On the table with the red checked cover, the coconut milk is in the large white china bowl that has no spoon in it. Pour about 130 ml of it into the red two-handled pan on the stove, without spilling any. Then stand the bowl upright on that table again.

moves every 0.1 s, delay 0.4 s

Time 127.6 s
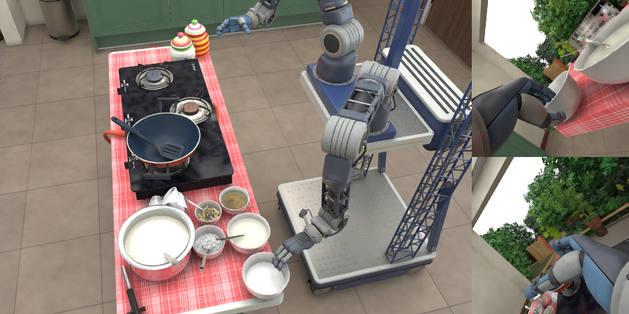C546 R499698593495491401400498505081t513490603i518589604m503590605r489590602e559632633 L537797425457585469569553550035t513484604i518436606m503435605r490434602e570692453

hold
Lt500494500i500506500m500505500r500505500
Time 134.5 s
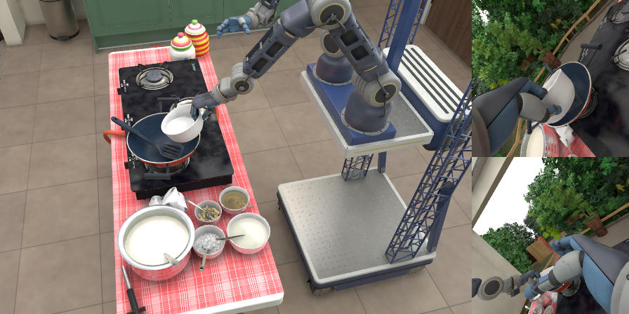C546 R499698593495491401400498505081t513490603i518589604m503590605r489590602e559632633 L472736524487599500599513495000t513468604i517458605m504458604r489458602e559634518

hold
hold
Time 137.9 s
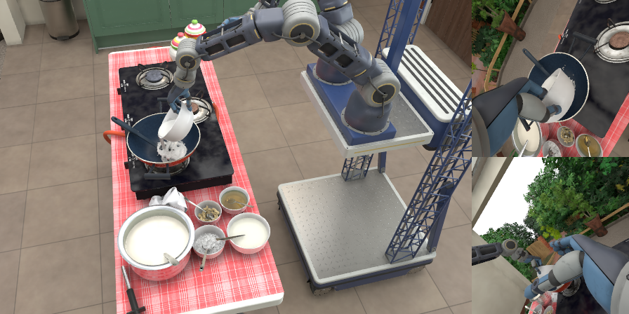C546 R499698593495491401400498505081t513490603i518589604m503590605r489590602e559632633 L462728524541591497591459495000t513468603i517458605m504458604r490458602e543649520

L495494500500500494500
L497494500499500494500
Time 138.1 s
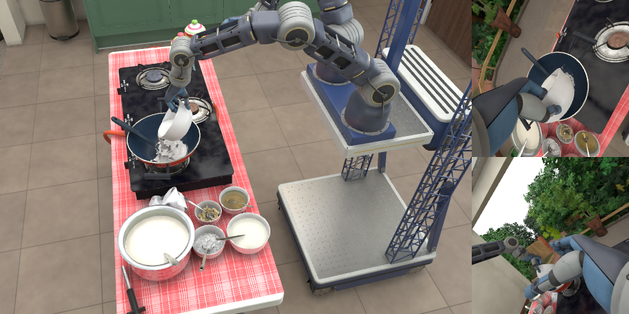C546 R499698593495491401400498505081t513490603i518589604m503590605r489590602e559632633 L460727524546589498589454495000t513467603i517458605m504458604r490458602e540652520

L499496501499500496500
L500497501
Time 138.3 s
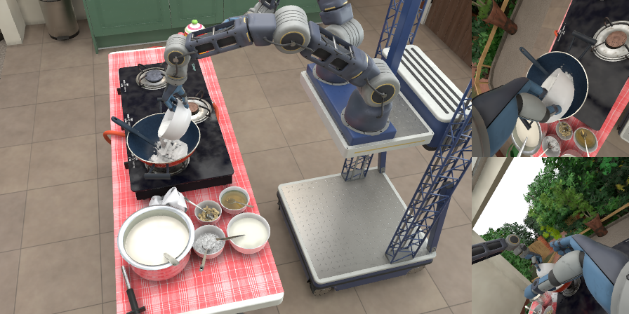C546 R499698593495491401400498505081t513490603i518589604m503590605r489590602e559632633 L459726524550587497586450495000t513467603i517458605m504458604r490458602e538656521

hold
L501498499500500500500
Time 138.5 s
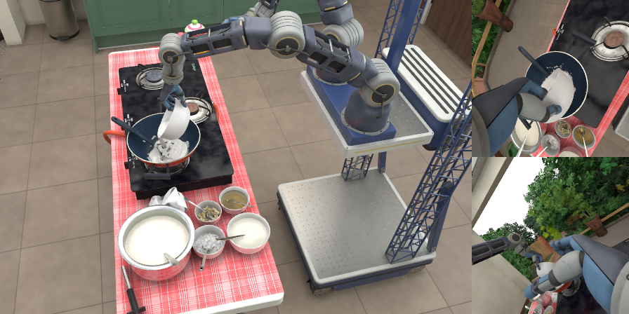C546 R499698593495491401400498505081t513490603i518589604m503590605r489590602e559632633 L458725524554584497584446495000t513467603i517458605m504458604r489458602e535660522

hold
hold
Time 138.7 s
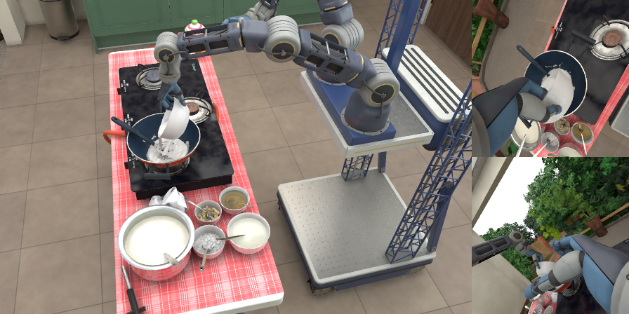C546 R499698593495491401400498505081t513490603i518589604m503590605r489590602e559632633 L457725524557582497582443496000t513467603i517458605m504458604r489458602e533663523

L502500500500500502500
L505502500500500506500
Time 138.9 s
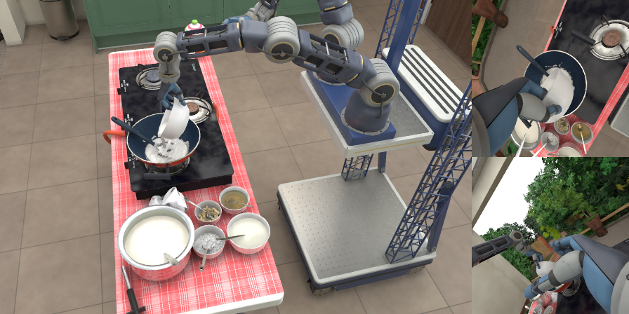C546 R499698593495491401400498505081t513490603i518589604m503590605r489590602e559632633 L457724524557582497582443496000t513467603i517458605m504458604r489458602e533663523

L509504499501500511500
L514507499501500515500
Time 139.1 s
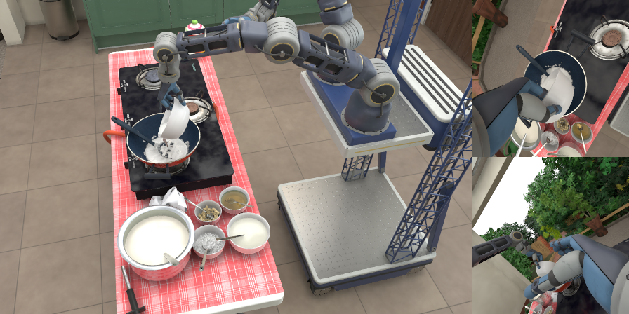C546 R499698593495491401400498505081t513490603i518589604m503590605r489590602e559632633 L457724524558582497581442496000t513467603i517458605m504458604r489458602e532664523

L517510499501500517500
L517511499501500518500
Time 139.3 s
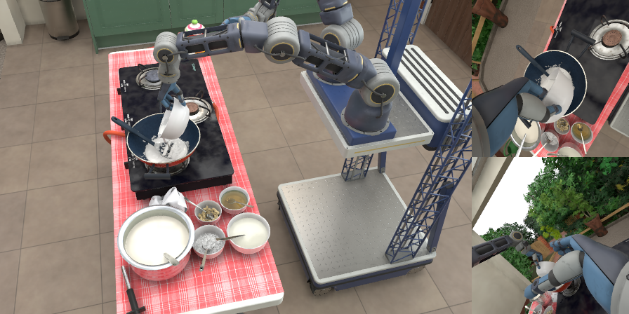C546 R499698593495491401400498505081t513490603i518589604m503590605r489590602e559632633 L458725524557582497582443496000t513467603i517458605m504458604r489458602e533663522

L516510499501500518500
L515509499501500518500
